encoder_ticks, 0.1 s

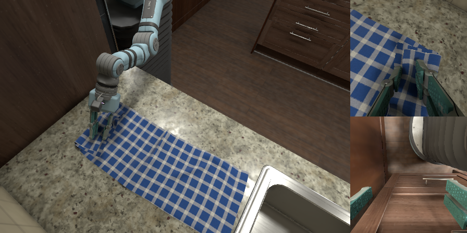R joints -16 13 125 13 -108 8, 222 -253 706, 0 0 -100, 0 100 0, 120. L joints 54 23 61 16 -80 -163, 631 404 937, 60 11 -79, 41 -89 19, 26. Torso joints 301. Camera 747 768 1527, -46 -28 -85, -57 82 3
1866,2197,3471,2199,816,2138,120,2665,2309,2747,2231,1142,190,26,301

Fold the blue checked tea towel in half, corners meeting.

1868,2195,3471,2196,814,2136,120,2655,2323,2744,2272,1160,198,19,301
